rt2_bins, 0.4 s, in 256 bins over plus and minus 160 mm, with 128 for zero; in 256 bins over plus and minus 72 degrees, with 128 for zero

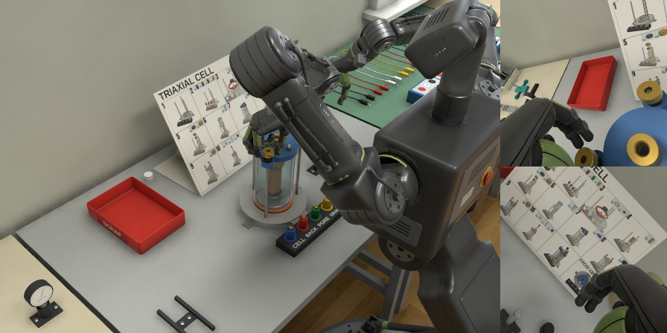R 408 -192 201, -2 0 -100, 95 30 -2, 38, tips 15 20 125, 23 73 125, 6 74 125, -10 40 66, -22 39 60. L 354 137 230, -1 1 -100, -72 -69 0, 32, tips 15 -24 125, 24 -71 126, 6 -70 126, -10 -40 66, -22 -39 59. Base. Camera -288 909 965, 53 -59 -62, -74 -67 1

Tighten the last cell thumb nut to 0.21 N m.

0 128 128 128 128 128 128 153 128 128 128 128 128 128 128 128 128 128 128 128 128 128 128 128 128 127 128 127 206 172 128 128 128 128 128 128 128 128 128 128 128 128 128 128 128 128 128 128
